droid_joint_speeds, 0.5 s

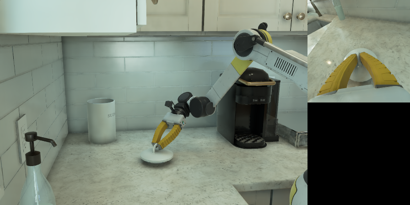R joints 19 68 138 56 104 81, 680 -2 62, 3 84 -55, 100 -4 0, 7. Torso joints 243. Camera 5 896 487, 60 -77 -21, -79 -61 -1

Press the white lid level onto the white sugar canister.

[0.00, -0.33, -0.07, 0.04, -0.48, 0.31, 0.98, 0.000]
